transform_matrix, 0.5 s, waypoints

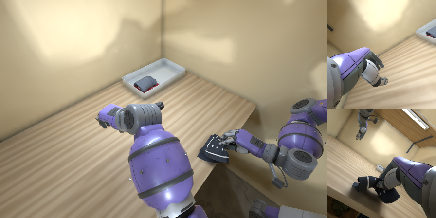R 402 -46 82, 63 -2 -78, 78 -2 63, 0, tips 15 36 126, 21 51 126, 4 51 126, -13 47 122. L 727 195 176, 26 1 -97, -96 -5 -26, 35, tips 15 -22 124, 21 -72 125, 4 -72 125, -12 -72 121. Base. Camera 406 345 596, 42 -55 -72, -79 -62 2
right matrix: 0.025 0.776 0.630 0.402 1.000 -0.017 -0.018 -0.046 -0.003 0.630 -0.776 0.082; gripper: 0.000; thumb: 0.015 0.036 0.126; index: 0.021 0.051 0.126; middle: 0.004 0.051 0.126; ring: -0.013 0.047 0.122
left matrix: 0.056 -0.964 0.260 0.727 -0.998 -0.055 0.014 0.195 0.001 -0.261 -0.965 0.176; gripper: 0.035; thumb: 0.015 -0.022 0.124; index: 0.021 -0.072 0.125; middle: 0.004 -0.072 0.125; ring: -0.012 -0.072 0.121
base: 0.000 0.000 0.000

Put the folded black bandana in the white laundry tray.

right matrix: 0.050 0.869 0.492 0.508 0.999 -0.044 -0.023 -0.078 0.002 0.493 -0.870 0.184; thumb: 0.016 0.054 0.120; index: 0.020 0.042 0.122; middle: 0.004 0.046 0.124; ring: -0.012 0.048 0.122
left matrix: 0.056 -0.964 0.259 0.727 -0.998 -0.055 0.014 0.194 0.001 -0.260 -0.966 0.175
